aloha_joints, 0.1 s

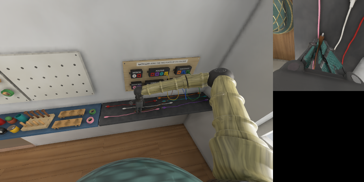R joints 97 38 64 113 -93 -67 -11, 657 -99 743, 0 1 -100, 100 -10 0, 12. Torso joints 573. Base. Camera 134 -12 1431, 76 -10 -65, -13 -99 0
[1.695, 0.664, 1.113, 1.964, -1.623, -1.175, -0.187, 0.10, 0.573, 0.000, 0.000, 0.000]

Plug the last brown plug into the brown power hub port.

[1.721, 0.677, 1.127, 1.982, -1.607, -1.194, -0.169, 0.00, 0.575, 0.000, 0.000, 0.000]
